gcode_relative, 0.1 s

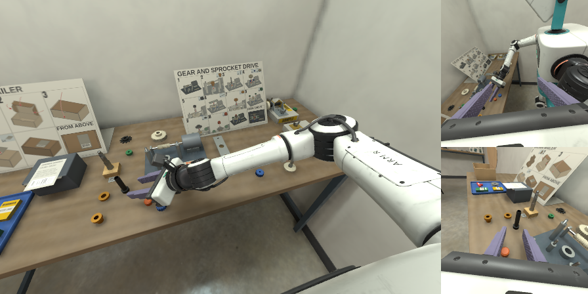R 501 141 914, 42 76 -50, 87 -48 0, 45. L 223 280 1244, 22 -86 -45, -97 -24 -2, 128. Base. Head -17 43. Camera 149 -25 1361, 69 -22 -69, -30 -95 0

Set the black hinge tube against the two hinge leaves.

T1 G91 G1 X6.9 Y9.5 Z-6.3 A-0.2 B-0.5 C-0.5 S45.3
